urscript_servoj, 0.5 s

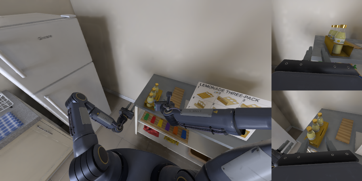R joints -9 19 18 134 -131 36 -55, 471 -80 192, 81 17 -56, 20 -98 0, 56. L joints 38 72 23 128 140 82 -47, 499 125 59, 95 -30 0, -30 -95 1, 30. Torso joints 538. Camera 52 15 703, 69 13 -72, 18 -98 0
servoj([-0.1541, 0.3321, 0.3140, 2.3389, -2.2852, 0.6229, -0.9575]) # right
rq_move(126) # right
servoj([0.6658, 1.2643, 0.4048, 2.2258, 2.4357, 1.4338, -0.8223]) # left
rq_move(185) # left
set_torso([0.538])

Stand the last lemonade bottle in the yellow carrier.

servoj([-0.0799, 0.1475, 0.2989, 2.4619, -2.3418, 0.5181, -0.9328]) # right
servoj([0.6651, 1.2641, 0.4056, 2.2251, 2.4379, 1.4328, -0.8223]) # left
